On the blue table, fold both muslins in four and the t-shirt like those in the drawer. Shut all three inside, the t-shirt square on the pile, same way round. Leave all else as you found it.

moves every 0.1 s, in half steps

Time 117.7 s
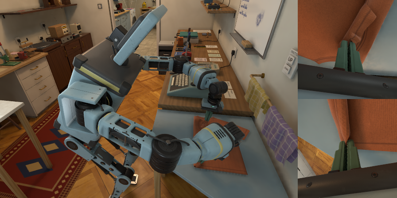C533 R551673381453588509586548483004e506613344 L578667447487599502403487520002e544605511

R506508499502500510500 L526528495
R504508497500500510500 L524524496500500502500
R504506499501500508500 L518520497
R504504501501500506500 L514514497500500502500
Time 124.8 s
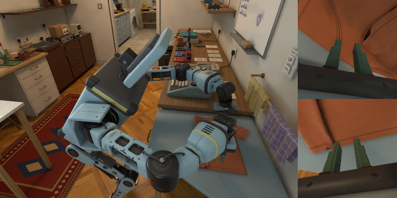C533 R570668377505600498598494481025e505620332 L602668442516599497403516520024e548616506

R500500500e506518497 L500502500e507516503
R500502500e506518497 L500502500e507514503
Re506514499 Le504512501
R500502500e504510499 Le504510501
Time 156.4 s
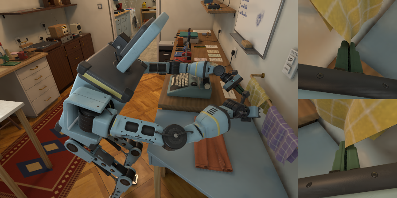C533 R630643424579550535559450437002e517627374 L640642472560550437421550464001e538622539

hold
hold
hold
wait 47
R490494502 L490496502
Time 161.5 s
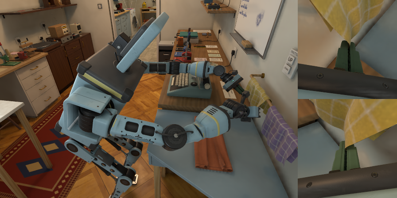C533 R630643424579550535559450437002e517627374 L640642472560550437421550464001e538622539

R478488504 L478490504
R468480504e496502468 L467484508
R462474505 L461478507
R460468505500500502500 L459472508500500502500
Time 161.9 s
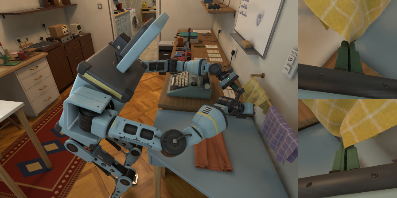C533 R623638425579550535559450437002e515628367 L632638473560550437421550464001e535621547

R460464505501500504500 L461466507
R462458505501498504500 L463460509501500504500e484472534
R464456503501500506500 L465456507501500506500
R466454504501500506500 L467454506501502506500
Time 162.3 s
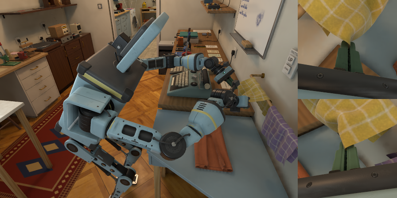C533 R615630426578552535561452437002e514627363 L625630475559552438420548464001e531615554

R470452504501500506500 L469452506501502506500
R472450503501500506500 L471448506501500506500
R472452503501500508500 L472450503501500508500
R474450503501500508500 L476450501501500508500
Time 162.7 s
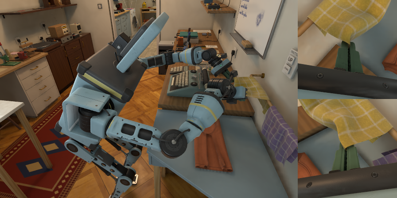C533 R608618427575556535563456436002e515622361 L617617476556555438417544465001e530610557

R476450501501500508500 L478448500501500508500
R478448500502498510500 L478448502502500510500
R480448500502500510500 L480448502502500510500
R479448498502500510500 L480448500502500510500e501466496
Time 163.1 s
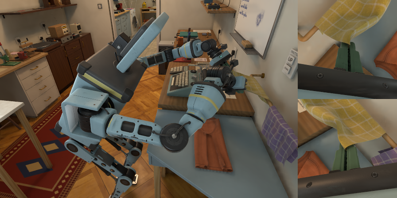C533 R603606427571560537566461436002e516614361 L612606477552560439415539465001e530605556

R477448498502500510500 L478448500502502510500
R475450499502500510500 L476448502502500510500
R473450499502500510500e503458504 L474448501502500510500
R471448497500500512500e498456500 L471448499502500510500
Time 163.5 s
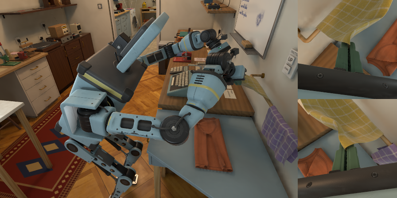C533 R597595427566565537569467435002e517606362 L607594477547565440412533466001e531598555

R468444494502500512500e498454500 L467446498502500512500
R465446496502500512500e499458504 L465446496503500514500
R462448495502500512500 L462448493503500514500
R460458495502500512500 L460458491502500512500
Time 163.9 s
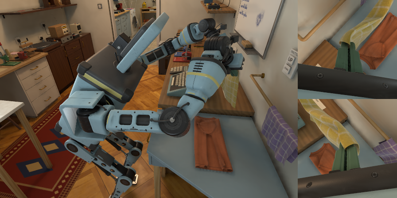C533 R589583426560570539571475435002e516597362 L598583476541570441409525467001e531590552

R458468494502500512500 L460468493502500512500
R458484492502500512500 L458484492502500512500
R455496488502500512500 L455496488502500512500
R452504485503500514500 L452504485502500512500e495490505
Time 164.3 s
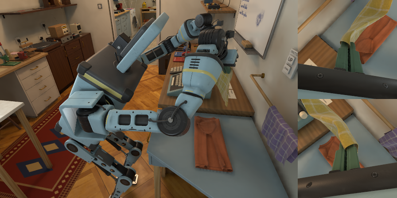C533 R579580424554574540573482434002e515594360 L589580474535574443407517467001e531587552

R450510481503500514500 L450508481502500512500e493492507
R445514480502500512500 L445512480502500512500e493494507
R445516478502500512500e487510462 L443514478502502512500
R445516476502498512500e481500455 L443516476502502512500
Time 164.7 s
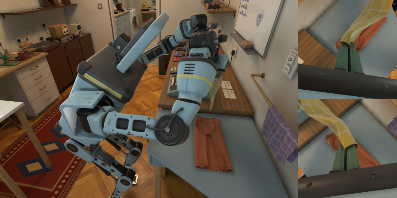C533 R567583419547578541574490434002e513597353 L576583469528578444406510467001e529586553

R443516476502498512500e479500455 L444518474502500512500
R443520476502500512500e477500455 L445518476502500512500
R445520478502500512500e475498456 L445518478502500512500
R447522479502500512500 L447522479502500510500
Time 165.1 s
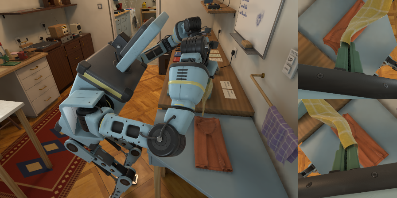C533 R554587414541581543575497434002e508597343 L564587464522581445406503467001e529585554

R449522479502500510500e476506462 L450522481501502508500
R452522481501498508500e469500455 L450522481501502508500
R452524481501498508500 L449524479501500508500
R451528479501500508500 L451526479501500506500
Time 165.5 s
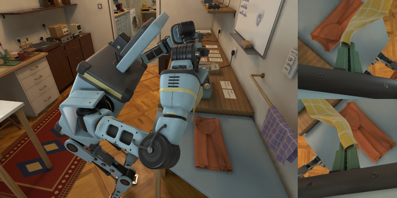C533 R543592410536583544575502434002e502599334 L553592460517583446406498467001e529586554

R452532481501500508500 L452530481500500508500
R452530483501500506500 L452530483500500508500
R452532485500500508500 L452532485501502506500
R453532487500500508500 L451532487501502506500
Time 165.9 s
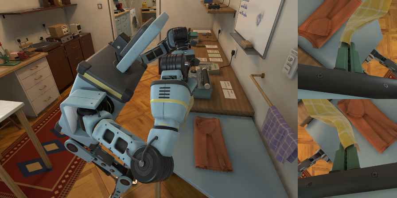C533 R532599406532584544575507434002e496604327 L542599456513584447406494468001e530588554

R451530489501498508500 L451532489501500508500
R450530493501498508500 L452530493501500508500
R453528497501500506500 L451528497501500506500
R451528499501500506500 L451528501501500506500
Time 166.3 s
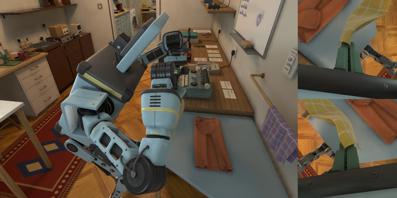C533 R522606405528585545575510434002e491608323 L531606455509585447406490467001e530589554

R449530501501500506500 L451528501501500506500e495500507
R451528501501500506500 L451526501501500506500e496500509
R457524500 L455524500501502506500e496498503
R465520500501500504500 L465520500e498500502
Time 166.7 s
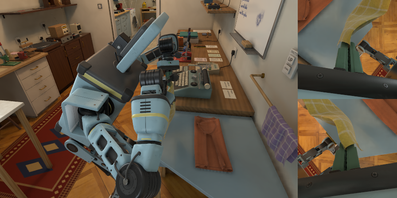C533 R511612405525585545574513434002e487611319 L521612455506585448406487467001e529589556

R474514501 L476514502500500502500e500504500
R488506500 L486506503e498500502
R496502501500498502500 L496502501
hold
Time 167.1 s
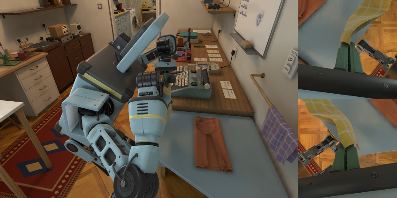C533 R509613405524586546574514434002e485611318 L519613455506585448407486467001e529589556

hold
hold
hold
hold
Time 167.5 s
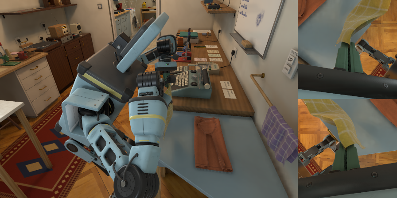C533 R509613405524586546574515435002e485611318 L519613455506585448407486467001e529589556

hold
hold
hold
hold
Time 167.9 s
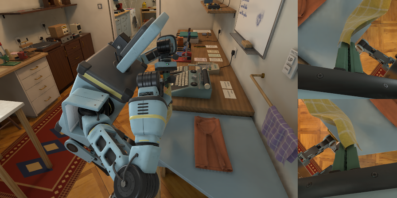C533 R509613405524586546574515435002e485611318 L519613455506585448407486467001e529589556

hold
hold
hold
hold
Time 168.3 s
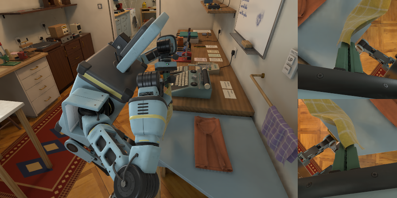C533 R509613405524586546574515435002e485611318 L519613455506585448407486467001e529589556

hold
hold
hold
hold
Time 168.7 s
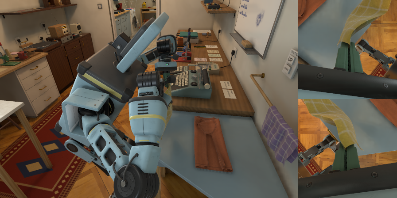C533 R509613405524586546574515435002e485611318 L519613455506585448407486467001e529589556

R496508501 L494508501500500502500
R492516501500500502500 L490516502501500504500
R488524502501500506500 L489524504501500506500
R488530502501500506500 L489528506501500506500
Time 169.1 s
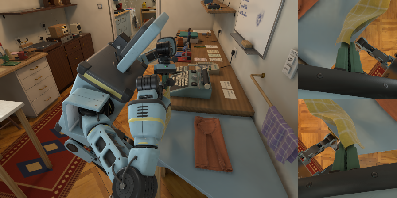C533 R507617405521586546574517435002e484613318 L517617456503586449407483467001e529591556

R490534502501500508500 L491532506501500506500
R490534502501500508500 L493536503501500508500
R494536501501500508500 L494536503501500508500
R498534500501500508500 L496534503501500508500
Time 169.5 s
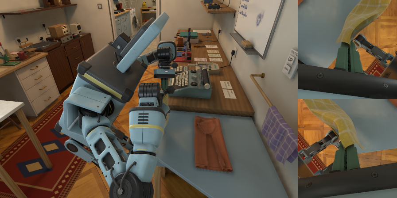C533 R505625406516587547573522435002e482618316 L515625457498587450408479467001e529595558

R504534499501500508500 L504536501501500508500
R510536498501500508500 L511536502502500510500
R514534497502500510500 L516534501502500510500
R518532497502500510500e492514500 L518532501501500508500
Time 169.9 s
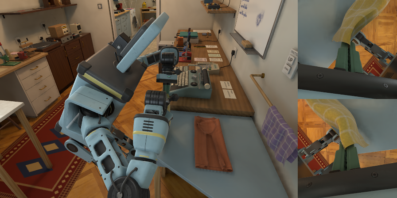C533 R508633405510587549571528435002e479624316 L518633457492587451410473467001e529601559

R522530496501502508500 L520528498501500508500
R522528496501502506500 L522528498501500508500
R524524496501500506500 L524526498501500506500
R528522495501500506500 L526524497501500506500
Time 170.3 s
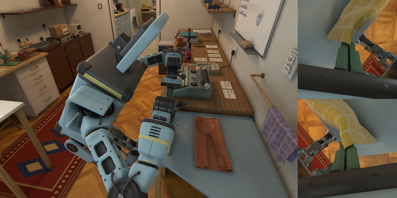C533 R513639404506587549569532435002e478627316 L523639456487587452411468466001e529605558

R528524495501500506500 L528522497501500506500e503508495
R528524495501500506500 L530522496501500506500
R528522495501500506500 L529522494501498504500
R528522495 L528524495501498504500
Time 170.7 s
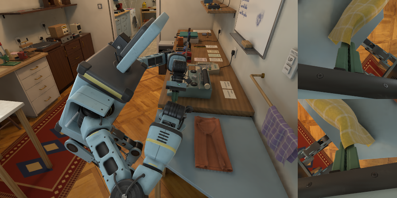C533 R519644403502586550568536436002e479630318 L529644455484586452413465466001e530608557

R528524495500500502500 L526526497501500504500
R528526495501500504500 L526526497
R527526493 L528526495500500502500
R527524493498500502500 L528524495501500504500
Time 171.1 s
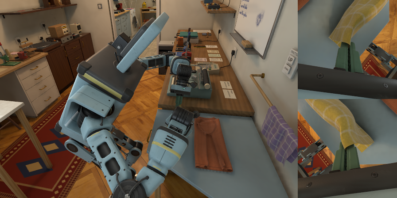C533 R525649402500586551567538436002e480633319 L535649454481586453414463466001e531611555

R526524495 L526524495
R526526495500502502500 L526526495
R526526495500502502500 L526526495500500502500
R525524493500500502500 L526526495
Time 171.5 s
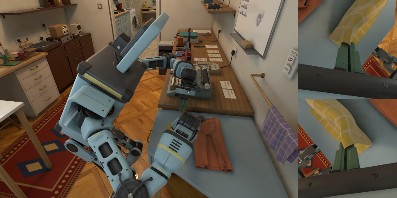C533 R531655401499586551566539436002e481635321 L541655453479586453414461466001e532615553

R524524496500500502500 L526524497500500502500
R522522496500500502500 L522522496e506500489
R518518497 L516518497502500502500e505498493
R513514495 L512512498
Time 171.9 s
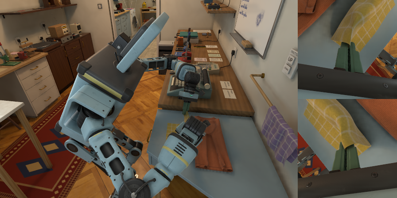C533 R536660400497586551566540436002e482637323 L545659452478586454415460466001e533616551

L508506499
R502500500500500502500
hold
R500500500
hold
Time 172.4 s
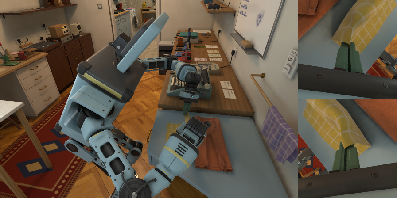C533 R536660400497586551565541436002e483637323 L546660452478586454415460466001e534616550

R498506498 L496506499
R497510496 L493510497500500502500
R495514495500500502500 L489514496501500504500
R491516496501500504500 L485518497
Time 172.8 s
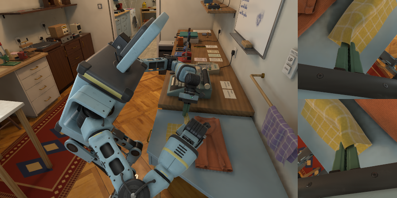C533 R535662399496586551565541436002e481638323 L545662451477586454415459466001e534617550

R487518496 L481518497500500502500
R482518499500500502500 L478516500
R478516500 L474516503500500502500
R474516501500500502500 L472516503
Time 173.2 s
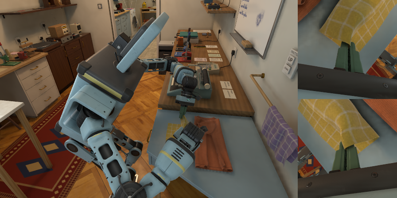C533 R532666399495585552565542436002e478640321 L540666451476586454416458465001e533619551

R474514501 L474514501
R476514502 L474514501500500502500
R476514502 L472514503
R476514502 L474514505
